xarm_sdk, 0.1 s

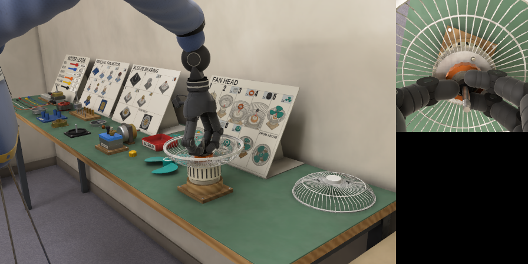R 664 -376 120, 3 -2 -100, 84 54 1, 4, tips 0 -15 158, 15 12 160, -15 12 160. Base. Camera 278 -1352 490, 34 90 -28, 93 -37 -4
arm.set_servo_cartesian([664.4, -376.0, 119.9, 179.3, 2.0, 122.7])
arm.set_gripper_position(23)
arm.move_thumb(0.0, -14.7, 158.3)
arm.move_index(15.2, 11.8, 159.9)
arm.move_middle(-15.2, 11.9, 160.0)
base.move(0.0, 0.0, 0.0)

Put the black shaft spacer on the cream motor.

arm.set_servo_cartesian([664.2, -376.5, 119.0, 179.2, 2.0, 122.7])
arm.set_gripper_position(0)
arm.move_thumb(0.0, -12.0, 157.1)
arm.move_index(15.2, 10.2, 159.0)
arm.move_middle(-15.2, 9.2, 158.4)
